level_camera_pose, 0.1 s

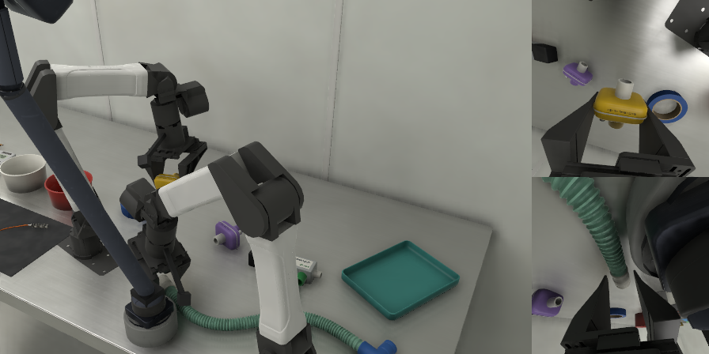R -196 785 865, -19 91 37, -82 6 -57, 42. L -209 669 1063, 13 99 -3, -91 13 40, 68. Camera 1672, 1 52 86, 100 -1 0
R451696466481591537418506443042 L448667516513599497409513540068

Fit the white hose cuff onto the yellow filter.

R451699466481591537418506442042 L448667516513599497409513539058
